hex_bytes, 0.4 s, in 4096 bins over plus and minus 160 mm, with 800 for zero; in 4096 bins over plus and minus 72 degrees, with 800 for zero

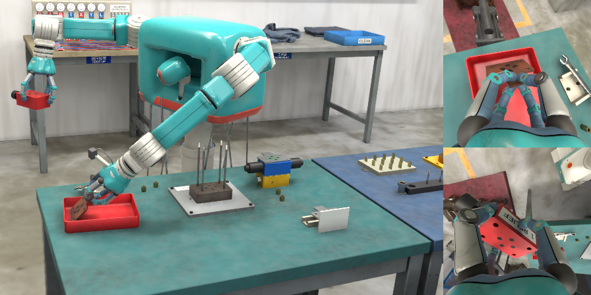R -544 489 1746, -11 98 -15, 84 1 -54, 84, tips 0 -49 123, 11 0 123, 0 48 123, -53 0 123. L -305 644 1371, -70 70 17, -50 -63 59, 2, tips 0 9 121, 9 0 122, 0 -7 122, -6 0 122. Base. Camera 707, 2 34 94, 100 -5 0

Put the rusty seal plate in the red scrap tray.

80080080080080080073D80080080080080080D80080080D80080080077B78181C8587A185FF617F38F28929E881A9C17DA66398866C81A971800800800
